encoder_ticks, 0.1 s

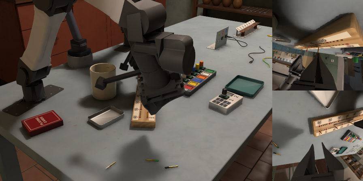R joints -5 31 78 66 61 -34, 454 -276 71, 12 47 -87, -52 78 35, 26. L joints 59 24 106 1 109 16, 362 -111 49, 65 -45 -61, 56 83 -1, 3. Camera 720 -833 441, -43 77 -46, 87 49 0
1988,2399,2937,2801,2746,1661,26,2714,2318,3254,2054,3285,2234,3

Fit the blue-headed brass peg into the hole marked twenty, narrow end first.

1988,2399,2937,2801,2746,1661,25,2714,2320,3258,2048,3285,2234,0
